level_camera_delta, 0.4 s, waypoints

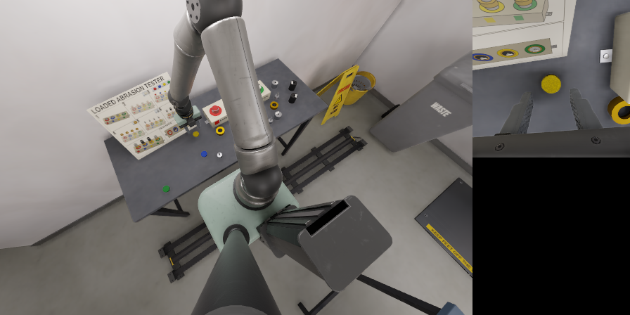R -219 693 436, 0 100 0, 84 0 54, 47. Base. Camera 755, 0 93 37, 100 0 0

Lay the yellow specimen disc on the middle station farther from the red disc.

R500547500
